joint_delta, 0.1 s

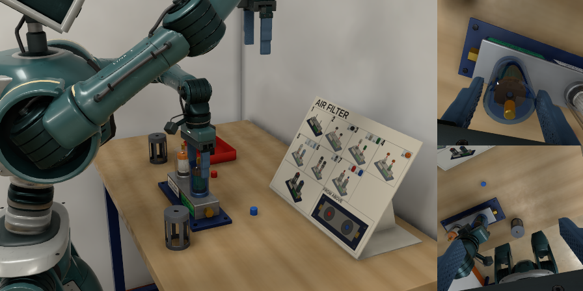R joints 124 5 -86 52 -66 115 -126, 480 -27 477, 0 0 -100, 0 -100 0, 110. L joints 82 41 -89 120 -97 90 95, 372 127 131, 0 0 -100, -28 96 0, 61. Torso joints 454. Base. Camera 156 -1096 674, 20 91 -36, 98 -22 -1

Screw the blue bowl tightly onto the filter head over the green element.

R502498500495500502498500 L507500495501504497682499 T498 B500500500
